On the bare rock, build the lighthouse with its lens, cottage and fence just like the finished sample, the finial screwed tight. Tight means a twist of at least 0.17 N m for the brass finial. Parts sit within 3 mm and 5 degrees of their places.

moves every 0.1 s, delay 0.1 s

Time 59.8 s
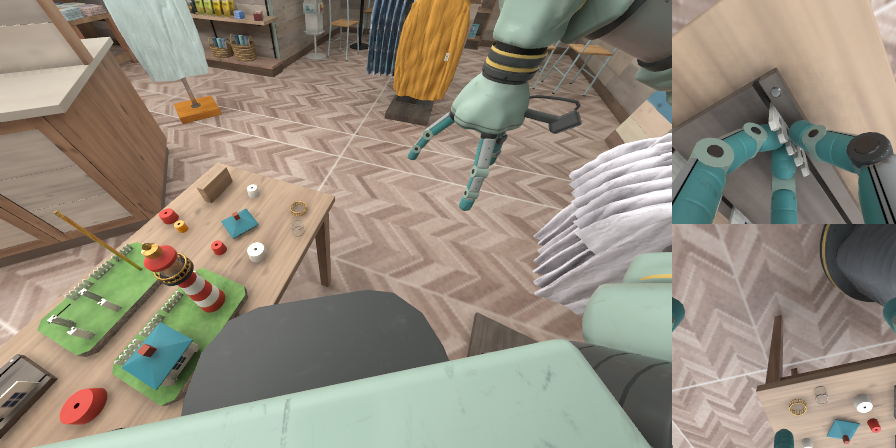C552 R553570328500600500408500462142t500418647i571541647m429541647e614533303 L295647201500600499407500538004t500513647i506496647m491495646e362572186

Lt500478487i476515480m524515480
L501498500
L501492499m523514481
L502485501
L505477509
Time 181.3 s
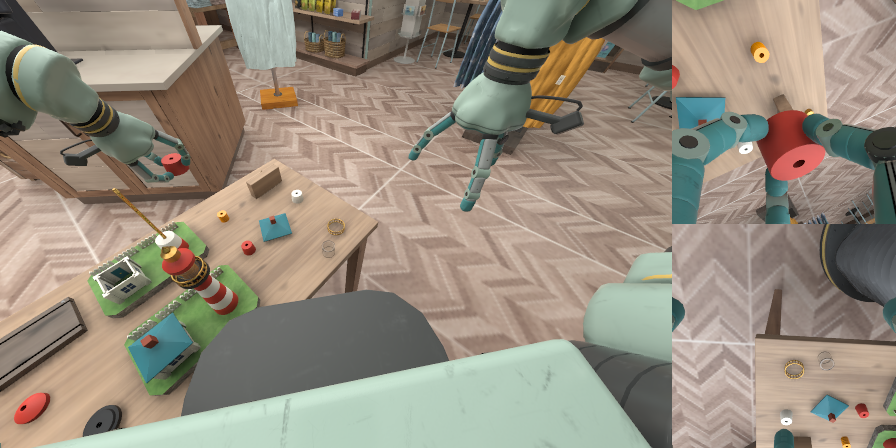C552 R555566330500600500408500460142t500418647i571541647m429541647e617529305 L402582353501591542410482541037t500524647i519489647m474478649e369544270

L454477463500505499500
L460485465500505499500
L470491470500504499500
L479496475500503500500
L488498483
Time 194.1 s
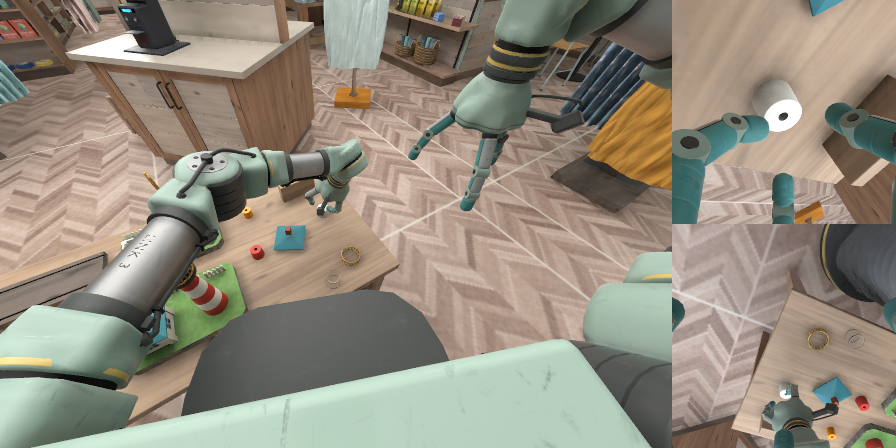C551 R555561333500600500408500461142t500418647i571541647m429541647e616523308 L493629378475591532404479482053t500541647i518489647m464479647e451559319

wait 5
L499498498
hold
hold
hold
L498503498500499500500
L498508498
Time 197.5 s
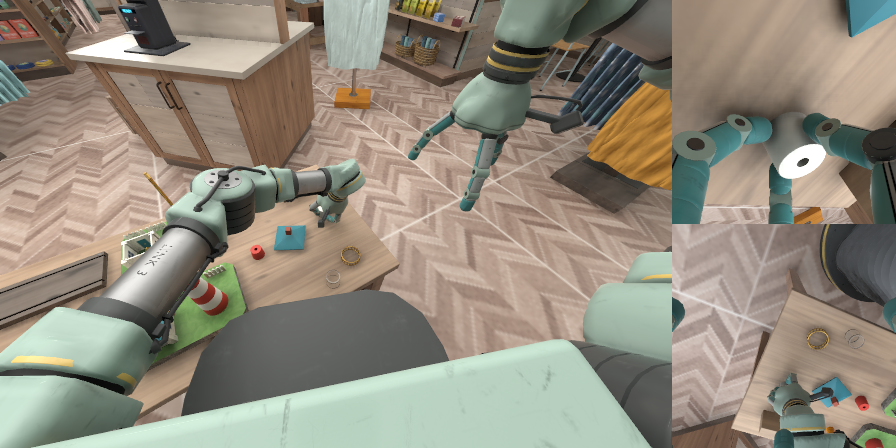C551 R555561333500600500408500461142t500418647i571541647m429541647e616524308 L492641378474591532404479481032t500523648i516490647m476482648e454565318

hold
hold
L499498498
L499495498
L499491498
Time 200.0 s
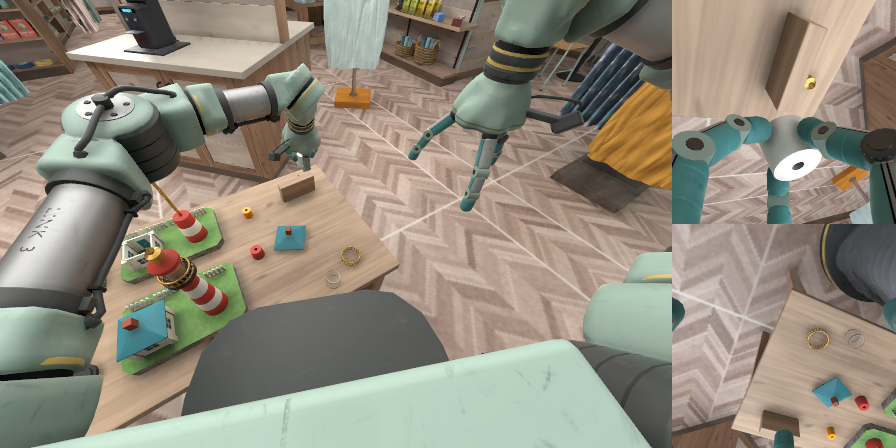C551 R555561333500600500408500461142t500418647i571541647m429541647e617524308 L477596390488591539403481515031t500520646i516490647m475480649e433537318

L453446513501527499500
L450447510501527499500
L447449506501527500500
L445452501501527500500
L443455495501527499500
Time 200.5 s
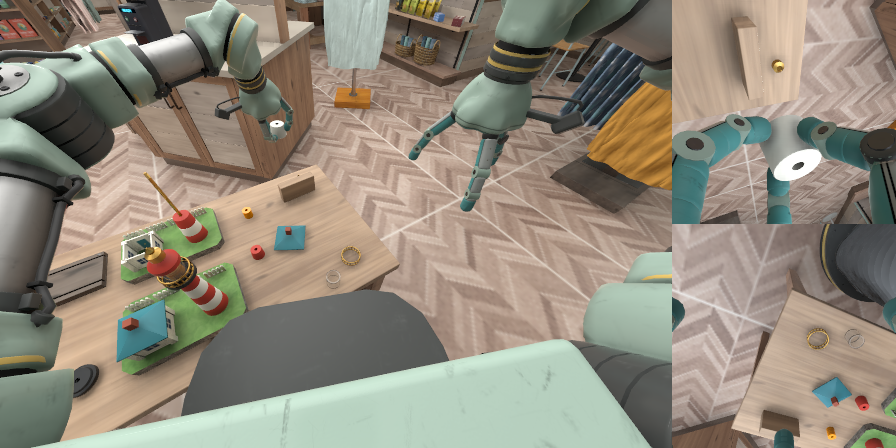C551 R555561333500600500408500461142t500418647i571541647m429541647e617524307 L460577396503591541414481547031t500520646i516490647m475480649e418528313

L441460488500527499500
L440466480500526499500
L439473472500527499500
L440481465500527499500
L442488459500527499500
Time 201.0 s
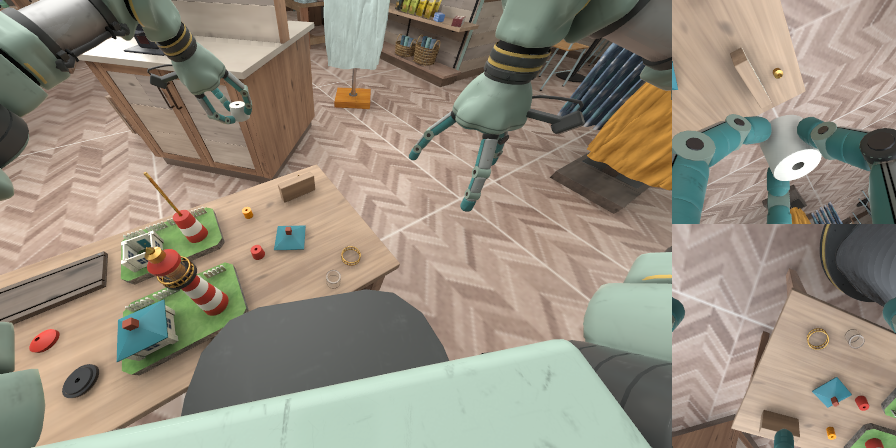C552 R553565335500600500408500461142t500418647i571541647m429541647e614527310 L435566393517591538435482573031t500520646i516490647m475480649e400527306

L445496455500527499500
L448501451500527499500
L451507449500527499500
L453512448500527500500
L455516448499527500500
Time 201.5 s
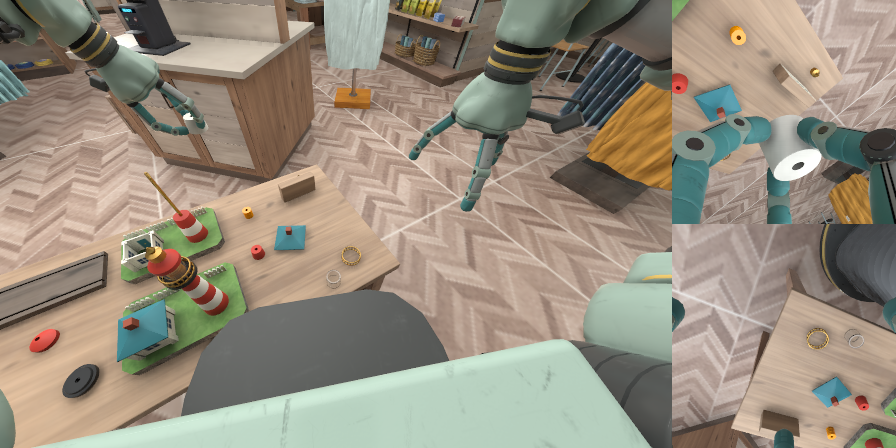C552 R553565335500600500408500461142t500418647i571541647m429541647e615527310 L415564377530591530464482592031t500520646i516490647m475480649e382528292

L458518450499526500500
L461518457499524499500
L465516464499522499500
L470512474499517499500
L476508483500512500500
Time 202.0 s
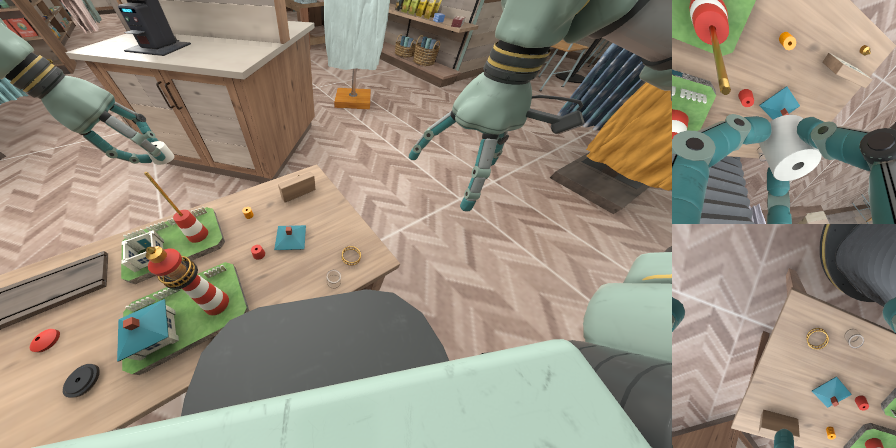C552 R553564335500600500408500461142t500418647i571541647m429541647e615527310 L398572358539591516498483599031t500519646i516490647m475480649e370532280

L484504490500507500500
hold
hold
hold
hold
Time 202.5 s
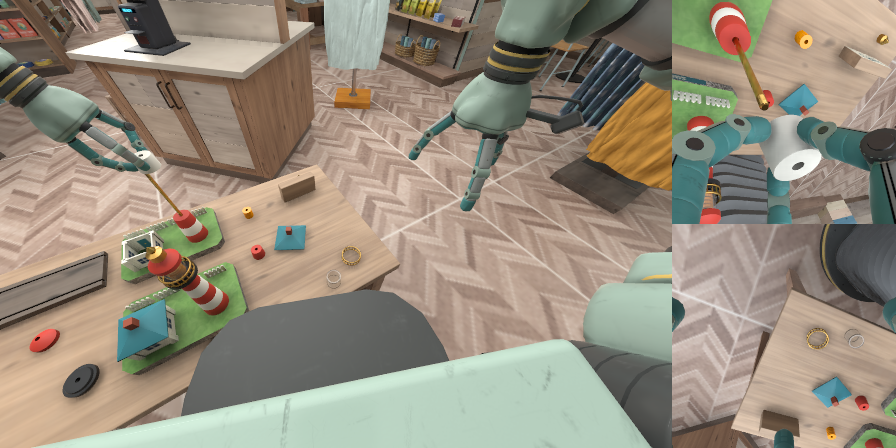C552 R553565335500600500408500461142t500418647i571541647m429541647e615527310 L393574355541590513506483598031t500519646i516490647m475480649e369533277

hold
hold
hold
L502499499
L503499499
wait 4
L493500499
L486501500
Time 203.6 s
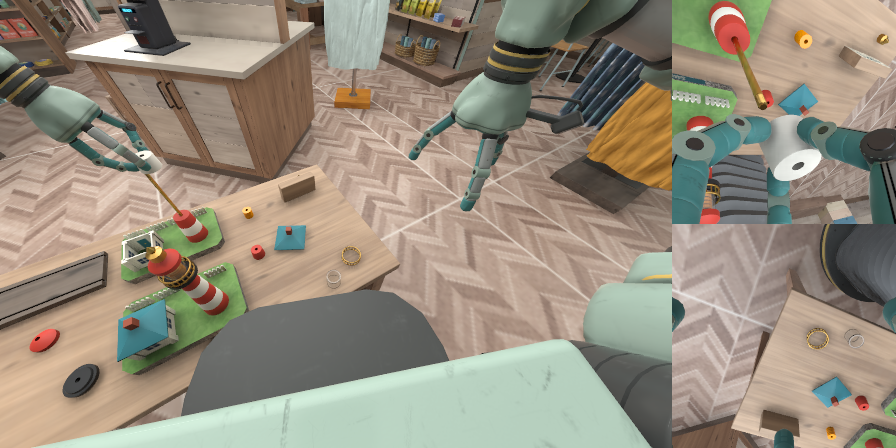C552 R553565335500600500408500461142t500418647i571541647m429541647e615527310 L393574355541591513506483598031t500519646i516490647m475480649e369533278

L482503501
L483505501
L489506500
L494507499
L498508498
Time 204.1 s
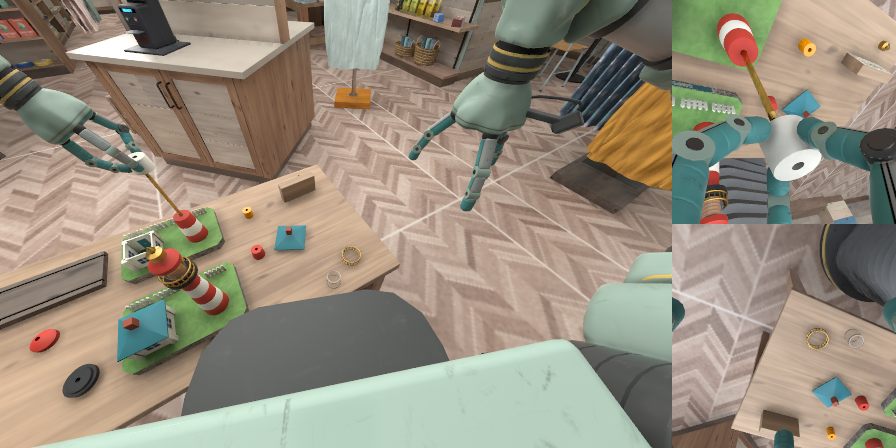C552 R553565335500600500408500461142t500418647i571541647m429541647e615527310 L388575356541590513506483598031t500519646i516490647m475480649e369534278

L500509498
L500511498
L501514499
L500519499
L501526499
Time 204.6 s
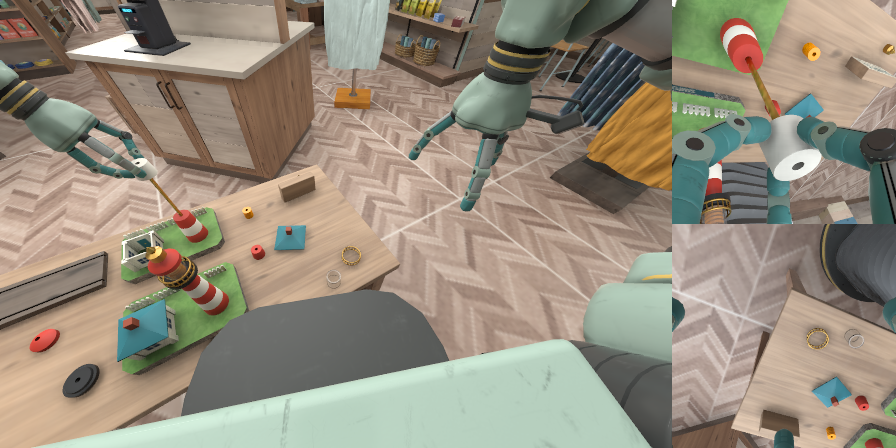C552 R553565335500600500408500461142t500418647i571541647m429541647e615527310 L387579355541591513506483598031t500519646i516490647m475480649e368536278

L501534499
L501540499
L501545499
L500548498
L500548498
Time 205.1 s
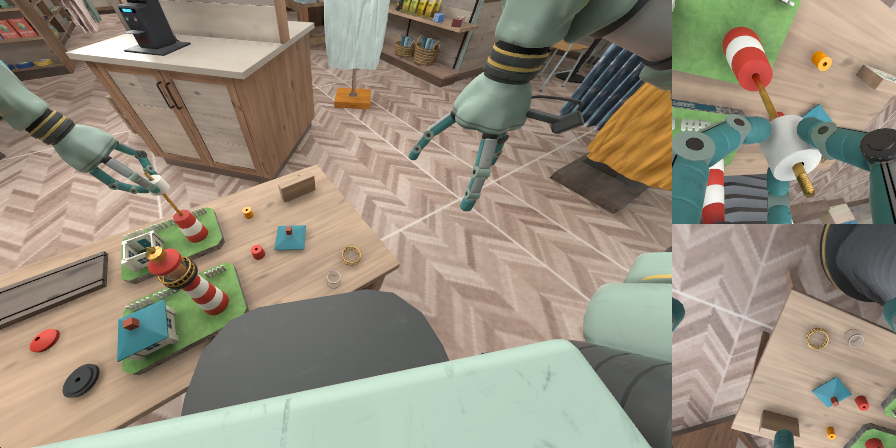C552 R553565335500600500408500461142t500418647i571541647m429541647e615527310 L387591356541591513507483598031t500519646i516490647m475480649e367543277

L500546498
L501540499501500500500
L501534499
L501526499
L501518499
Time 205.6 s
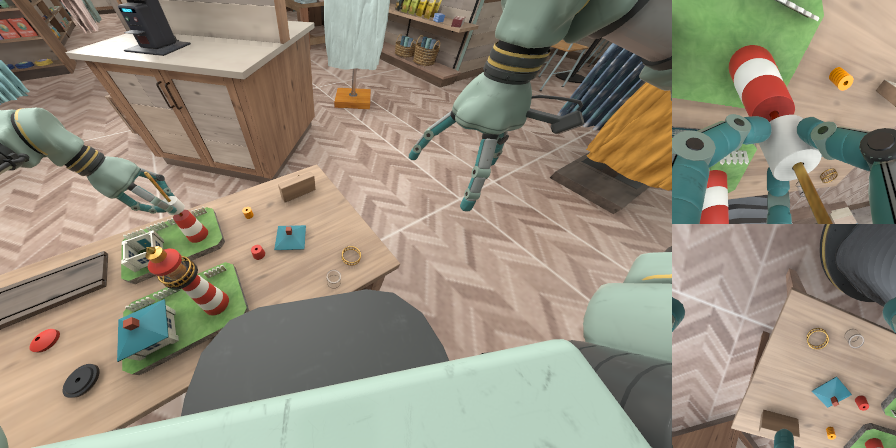C552 R553565335500600500408500461142t500418647i571541647m429541647e615527310 L387610356541590513507483598031t500519646i516490647m475480649e366551277

L501510499
hold
hold
hold
Lt500512500m496497500
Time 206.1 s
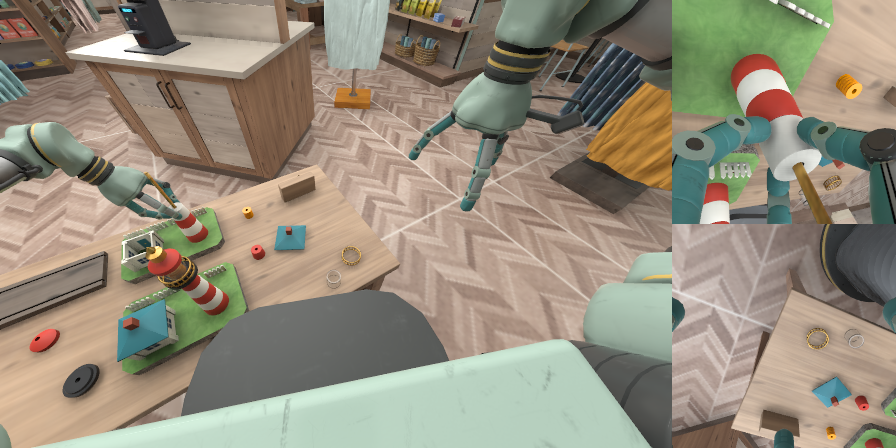C552 R553564335500600500408500461142t500418647i571541647m429541647e615527310 L387615356541590513506483598031t500519646i516490647m475480649e366554277

Lt500515499m493496500
Lt500513498m490494500
Lt500515499m494497500
Lt500506501m501500500
Lt500502501m504502500
